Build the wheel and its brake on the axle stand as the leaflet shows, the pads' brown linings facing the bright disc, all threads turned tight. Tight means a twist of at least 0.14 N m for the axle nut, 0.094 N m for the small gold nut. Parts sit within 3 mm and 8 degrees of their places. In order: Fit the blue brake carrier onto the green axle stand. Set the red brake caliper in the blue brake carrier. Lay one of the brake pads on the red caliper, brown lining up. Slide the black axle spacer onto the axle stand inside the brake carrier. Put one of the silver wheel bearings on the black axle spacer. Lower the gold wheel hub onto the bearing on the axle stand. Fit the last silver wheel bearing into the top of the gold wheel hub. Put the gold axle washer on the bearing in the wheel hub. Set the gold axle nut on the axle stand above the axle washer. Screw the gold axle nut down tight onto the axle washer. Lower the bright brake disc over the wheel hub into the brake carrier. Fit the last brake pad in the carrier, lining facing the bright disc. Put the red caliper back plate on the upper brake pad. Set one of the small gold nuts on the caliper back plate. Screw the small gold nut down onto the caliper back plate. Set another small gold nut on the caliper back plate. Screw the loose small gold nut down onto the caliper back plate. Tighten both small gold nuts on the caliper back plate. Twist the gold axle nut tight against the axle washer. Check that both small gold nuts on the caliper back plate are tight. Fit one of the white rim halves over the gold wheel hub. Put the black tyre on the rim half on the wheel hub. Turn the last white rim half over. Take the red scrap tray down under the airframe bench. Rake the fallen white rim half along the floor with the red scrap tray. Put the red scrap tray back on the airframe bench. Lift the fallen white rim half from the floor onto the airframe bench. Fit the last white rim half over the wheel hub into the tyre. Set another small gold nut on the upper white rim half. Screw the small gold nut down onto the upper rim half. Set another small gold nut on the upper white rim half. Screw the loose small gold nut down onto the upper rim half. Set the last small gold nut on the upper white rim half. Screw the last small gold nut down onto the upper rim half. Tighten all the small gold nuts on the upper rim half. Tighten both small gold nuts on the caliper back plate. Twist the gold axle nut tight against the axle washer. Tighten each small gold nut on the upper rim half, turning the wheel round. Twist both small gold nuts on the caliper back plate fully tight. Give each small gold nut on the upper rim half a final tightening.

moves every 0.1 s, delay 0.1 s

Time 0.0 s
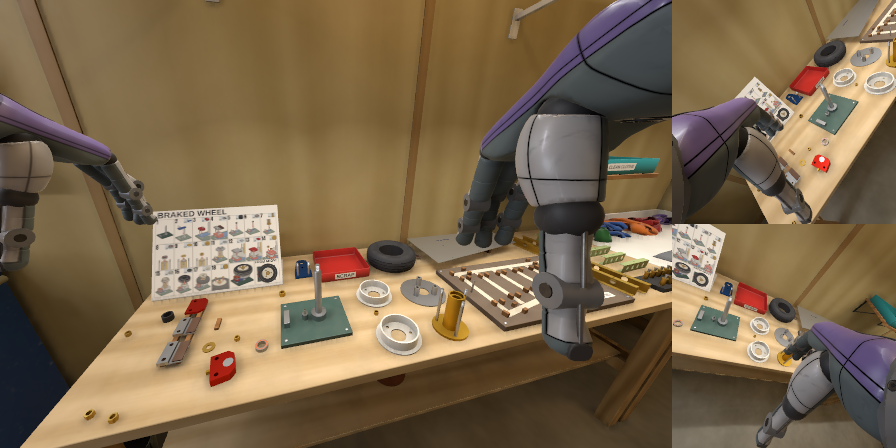C521 R531516285500600500519500598096t515488623i521606624m504606625r487607622e597491252 L435518308500600500481500402096t515512623i521394624m504394625r487393622e380507241 E511520

hold
R500497499e498502506 L500497500
R500489499e496502515 L500489499e500487495
R500480499501500500500e494497518 L500480498501500500500e501476492
R499473499e493489513 L500473499e501468490
R500471499e494482504 L500471499e503466490
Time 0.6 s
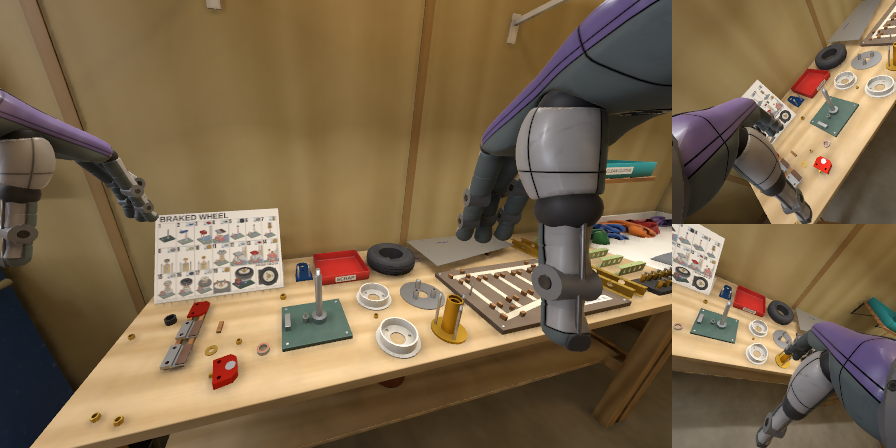C521 R531515285500600501519499598096t515488623i521606624m504606625r487607622e596496258 L435518308500600501481501402096t515512623i521394624m504394625r487393622e381507241 E511520

R500475499e497480499 L500474499e503469491
R500480500e499482498 L500480500e501473493
R500483501e500483498 L500483501e500474494
R500490503e501487497 L500489502e499477495
R501498503499500500500 L500498503499500500500e500486497
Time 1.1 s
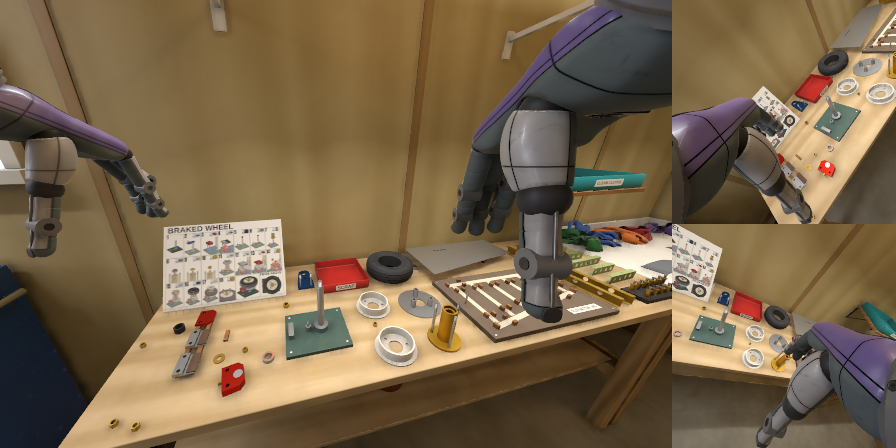C521 R532515290500600501519499598096t515488623i521606624m504606625r487607622e596499263 L436518313500600501481501402096t515512623i521394624m504394625r487393622e383504241 E511520

R501502502 Le500497500
hold
R499498499 L500498499
hold
hold
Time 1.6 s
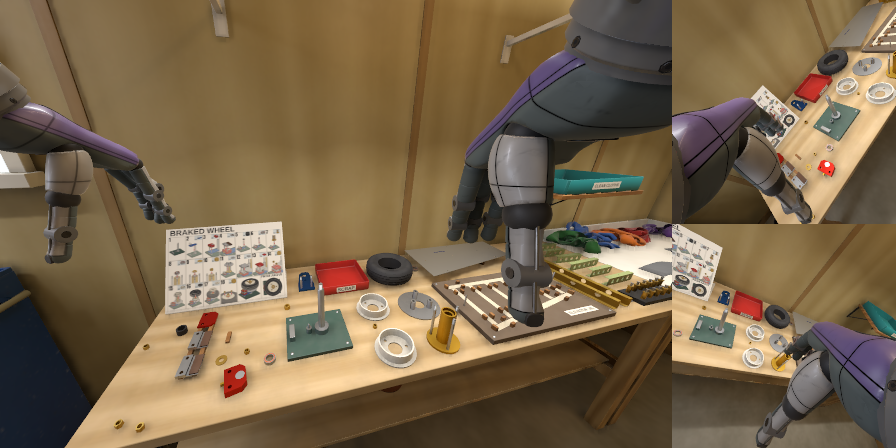C521 R532518291500600500519500598096t515488623i521606624m504606625r487607622e596500263 L436520314500600500481500402096t515512623i521394624m504394625r487393622e383502242 E511520

L498502501500501500500
L493507502500502499500
R500500500 L488513503499504498500e491522503
L486520505499507497500e489532506
L488527507498510497500e489540511
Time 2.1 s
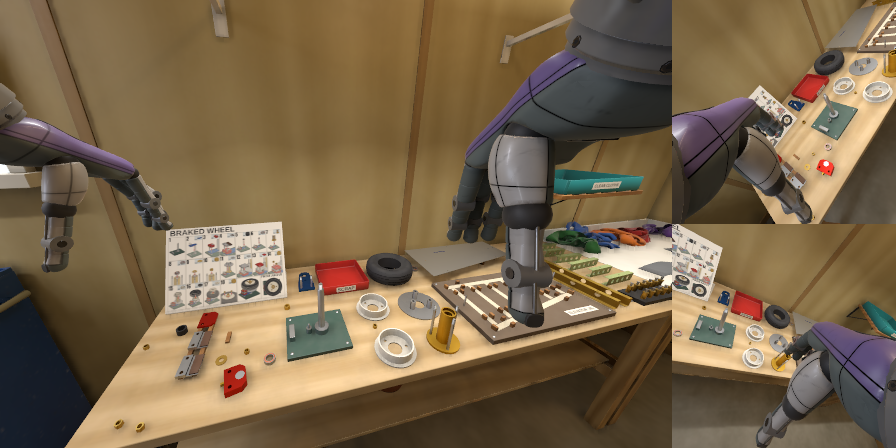C521 R532518291500600500519500598096t515488623i521606624m504606625r487607622e596500263 L433524315502600499477500403096t515512623i521394624m504394625r487393622e381508243 E511520

L493533509498514497500e492547518
L502537512498518498500e496549524
Re500499499 L513538513499521499500e502549530
L523536514500523500500e508545535
L532532513502524501500e514541538
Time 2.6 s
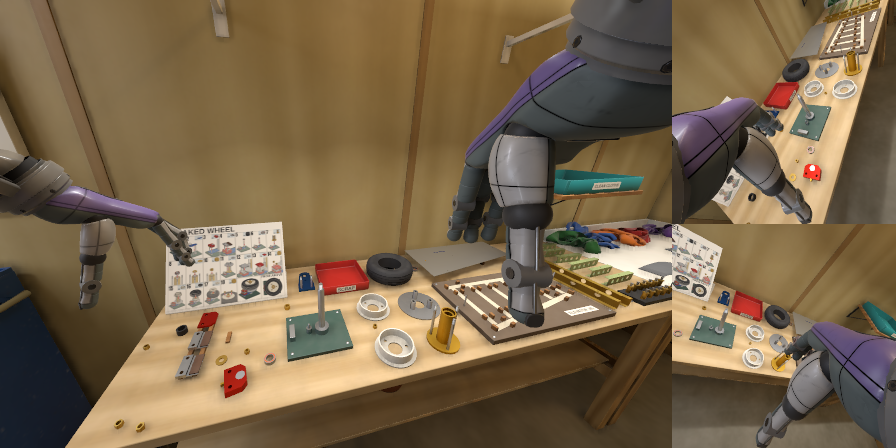C521 R532518291500600500519500598096t515488623i521606624m504606625r487607622e596500263 L434542321506600495448499414096t515512623i521394624m504394625r487393622e378532253 E511520

L536527512503524502500e517535537
L537521509503523502500e519527535
L532513507503518502500e518518529
L525509504503514502500e515512522
L515504502502508501500e509505512
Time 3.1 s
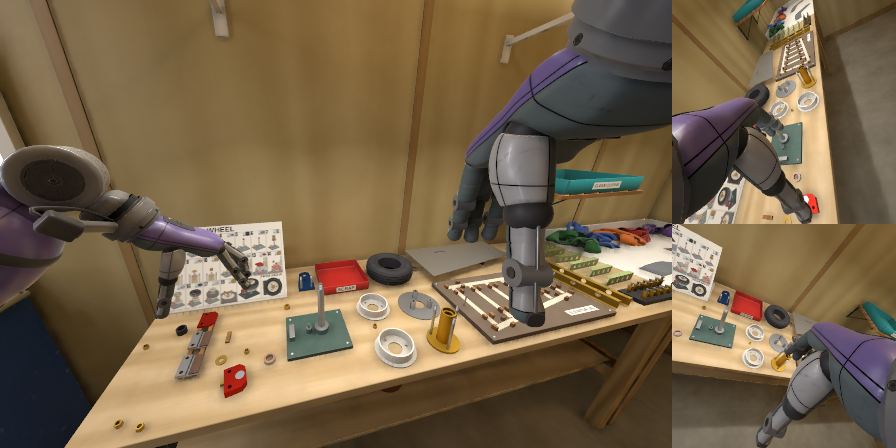C521 R532517291500600500519500598096t515488623i521606624m504606625r487607622e596500263 L451553326501600499420500440096t515512623i521394624m504394625r487393622e386548271 E511520

L506502500
hold
L499501500500500500500
hold
E499502
E488516
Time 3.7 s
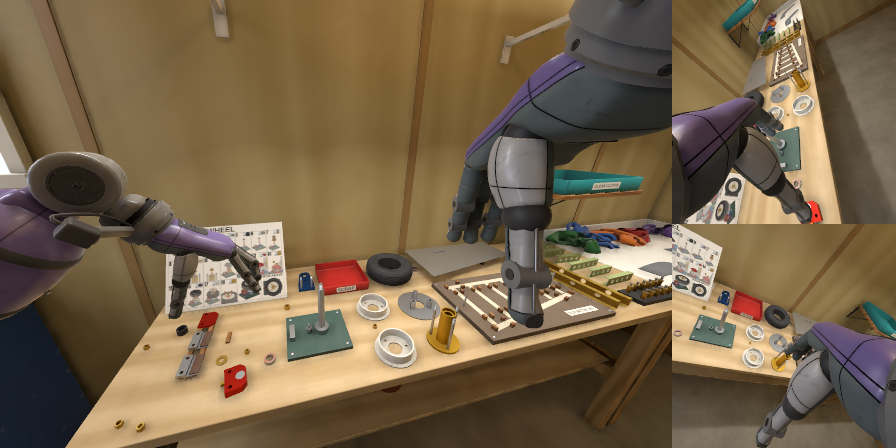C521 R532518291500600500519500598096t515488623i521606624m504606625r487607622e596500263 L453555326500600500417500444096t515512623i521394624m504394625r487393622e389549274 E511520

E472537
E460553
E463549
hold
hold
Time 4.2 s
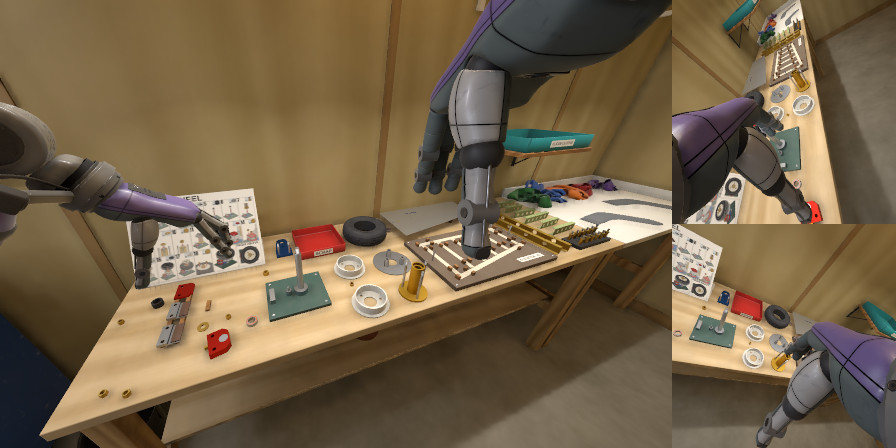C530 R524514296500600500506500600096t515488623i521606624m504606625r487607622e591496277 L441551321500600500425500434096t515512623i521394624m504394625r487393622e383546261 E503530

hold
hold
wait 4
Li501500500r500508501
Li502500500m501500500r500538496
Lm502500500r502562471
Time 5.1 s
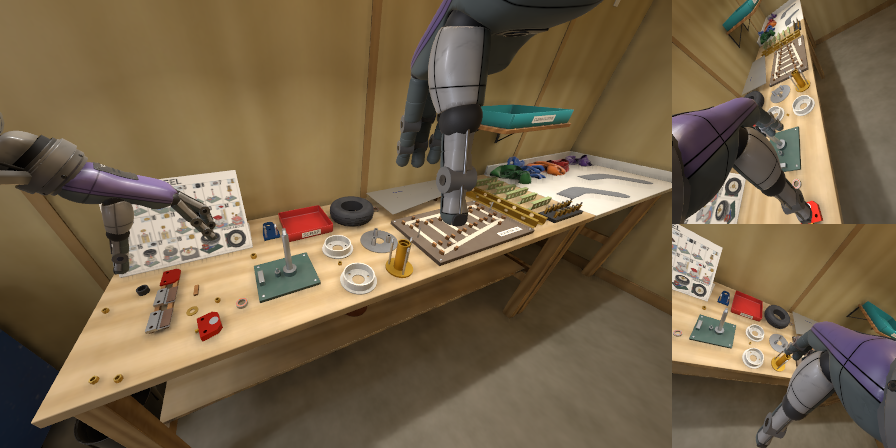C533 R521513298500600500502500600096t515488623i521606624m504606625r487607622e589495281 L438550319500600500427500431096t515512623i521394624m504394625r487395622e382545257 E501533

Li502500500r502552451
Lr503524452
hold
Lr501501493
Lr500500498
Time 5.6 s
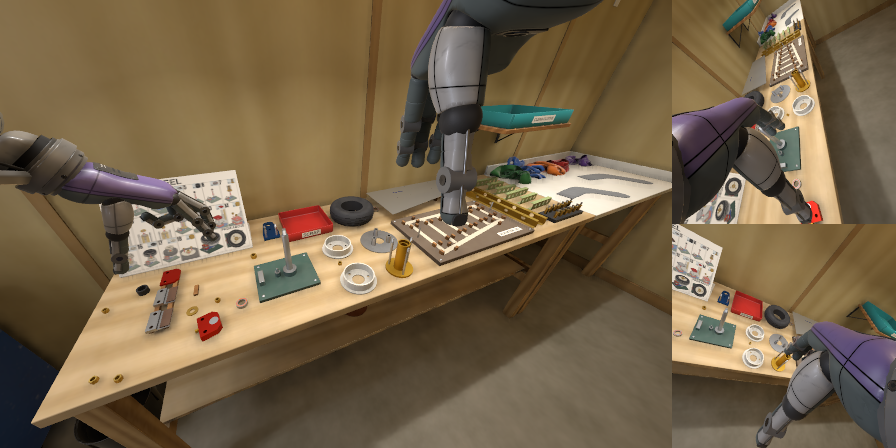C533 R521513298500600500502500600096t515488623i521606624m504606625r487607622e589495281 L438550319500600500427500431096t515512623i524395624m506394625r490460568e382545257 E501533

R497500497497499503500
R491500491492498508500e506496493
R487500487488497512500e511493487
R488499487489497512500e510496490
R493499493494499507500
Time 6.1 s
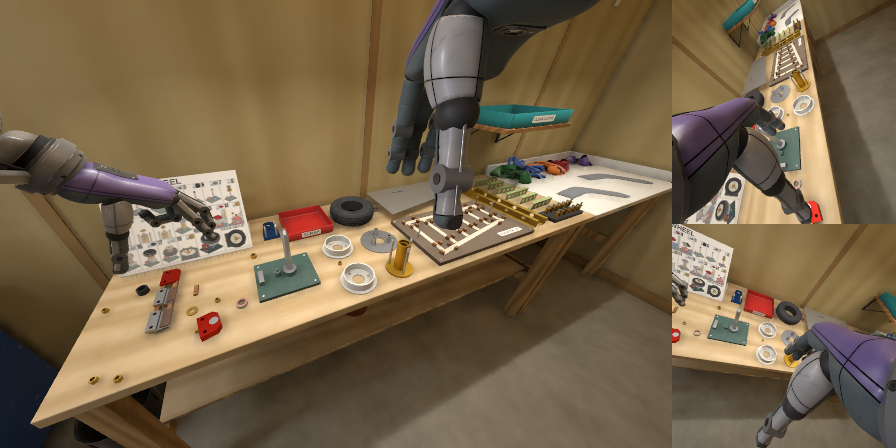C533 R517513294491599490499510600096t515488623i521606624m504606625r487607622e591493278 L438549319500600500427500431096t515512623i524395624m506394625r490460567e382544257 E501533

R498499498498500503500
hold
R500500500
hold
hold
R498502499498500501500
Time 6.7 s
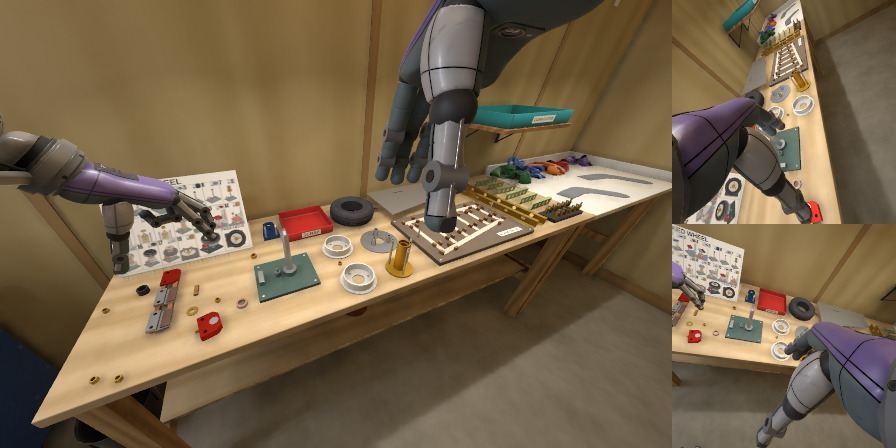C533 R515513292484598485497515599096t515488623i521606624m504606625r487607622e592494277 L438550319500600500427500431096t515512623i524395624m506394625r490460567e382545257 E501533

R495506496495500504500
R491510492490499507500
R488512488486500510500e505511503
R485513483482501513500e507513502
R483513478477502516500e509518503
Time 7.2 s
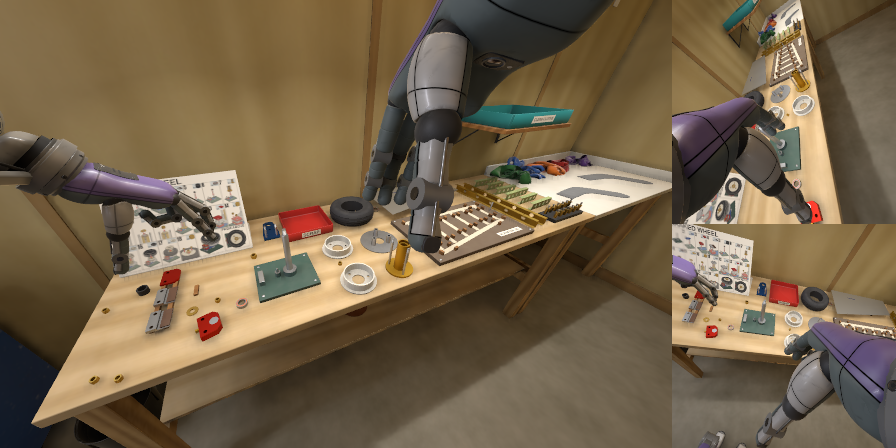C533 R511516289475593472495527596096t515488623i521606624m504606625r487607622e593497279 L438550319500600500427500431096t515512623i524395624m506394625r490460567e382545257 E501533

R480512474472503518500e509524506
R479507471466505520500e509526505
R478501469460507521500e510530505
R479492470455510521500e512531502
R481483475449513520500e512533500
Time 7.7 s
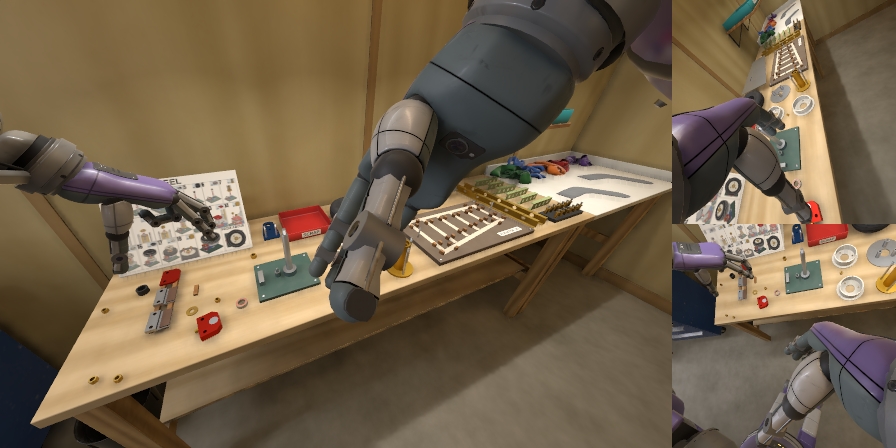C533 R500519273446554435485570570096t515488623i521606624m504606625r487607622e598508281 L438550319500600500427500431096t515512623i524395624m506394625r490460567e382544257 E501533

R484475484443515519500e512535498
R488468496437517518500e514537494
R492467512430519515500e514540492
R497470529427519511500e514537489
R501481547421519509500
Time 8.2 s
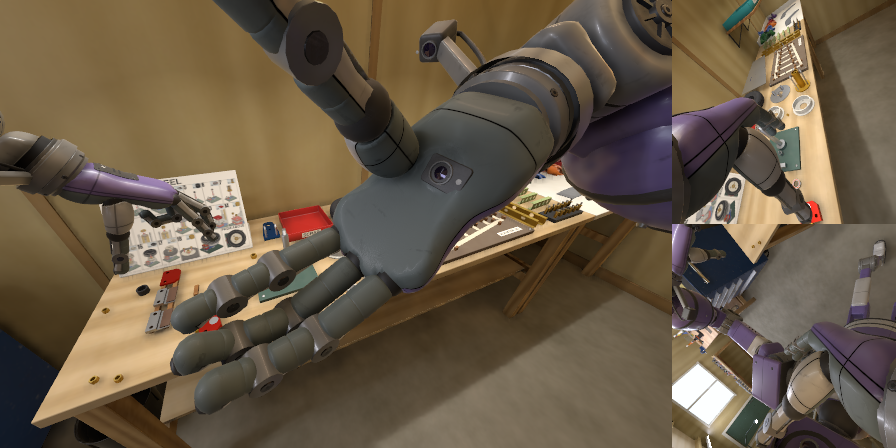C533 R491502268424462448465592484096t515488623i521606624m504606625r487607622e604526279 L438550319500600500427500431096t515512623i524395624m506394625r490460567e382545257 E501533

R506481559431520511500
R513472565448523515500
R521467565462525517500
R528474564466526516500 L500500500
R535485564465526514500
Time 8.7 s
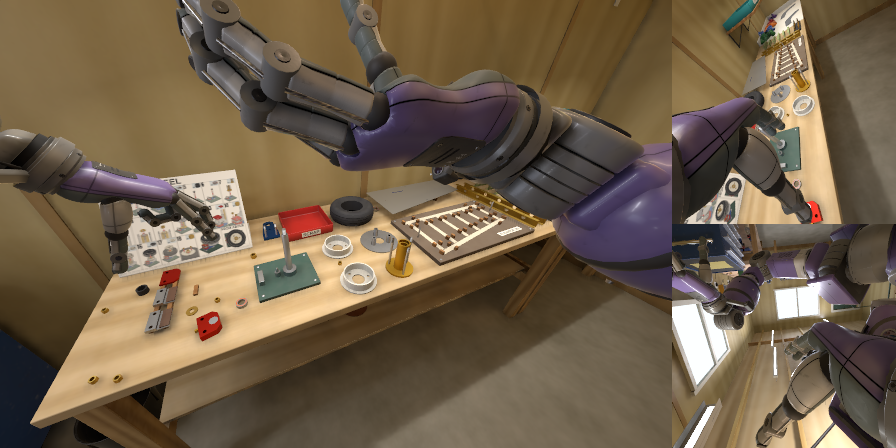C533 R496487301437433540430526433096t515488623i521606624m504606625r487607622e608540274 L438549319500600500427500431096t515512623i524395624m506394625r490460567e382544257 E501533

R540498561464524512500e502512493
R541510554464522510500e502513493
R542522548463521508500e502514493
R542531539463520506500e502514493
R546545534460518506500e503514491
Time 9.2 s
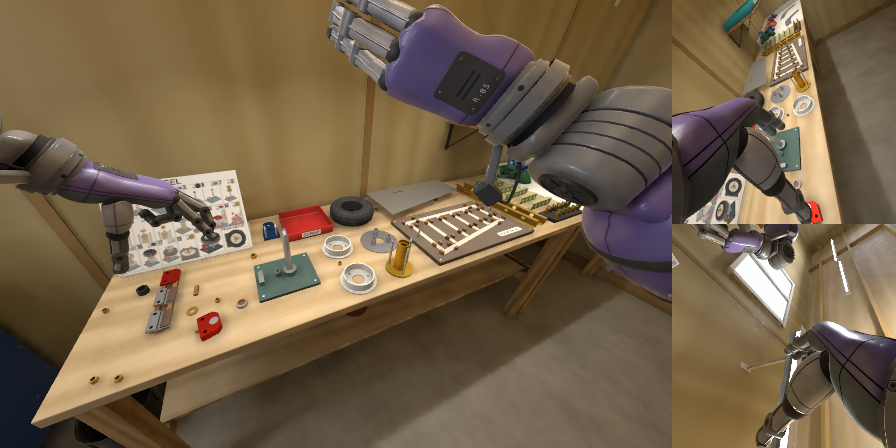C533 R518489332476469592408476468096t515488623i521606624m504606625r487607622e610546270 L438549319500600500427500431096t515512623i524395624m506394625r490460567e382545257 E501533

R553562531453517508500e507514485
R559576524447516511500e510513480
R556577508448516512500e511510478
R550574493450515511500e510509478
R543565481455513509500e508506480
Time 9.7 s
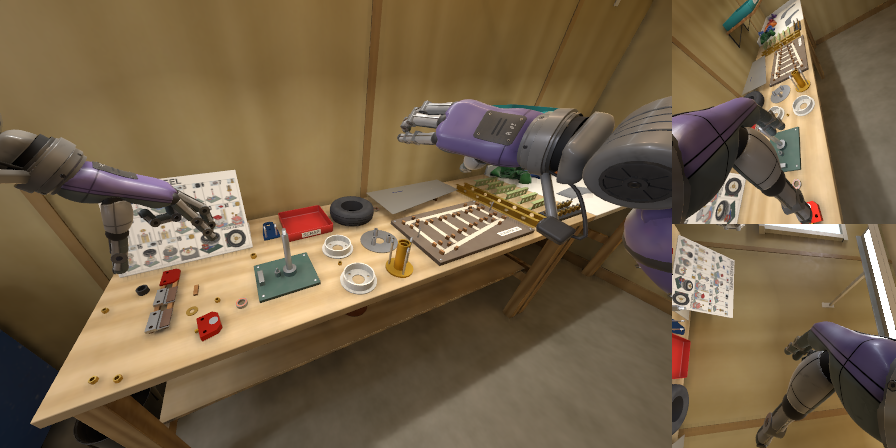C533 R546524345502549587413458525096t515488623i521606624m504606625r487607622e614553261 L438549319500600500427500431096t515512623i524395624m506394625r490460567e382544257 E501533

R536555473459511508500e508504481
R529545470464509507500e507502484
R525536468467508505500e506500487
R521528468471506504500e505500489
R516520472477505503500e504500491
